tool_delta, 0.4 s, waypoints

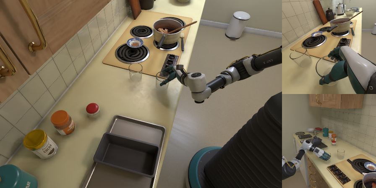R 125 668 653, -70 68 20, 22 -6 97, 76, tips 15 0 126, 21 91 126, 4 90 125, -13 88 122, -28 89 109. Camera 752, 0 78 63, 100 0 0

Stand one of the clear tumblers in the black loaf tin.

R523494482506501494482t501517500i499489500m500494499r500499500l500499500
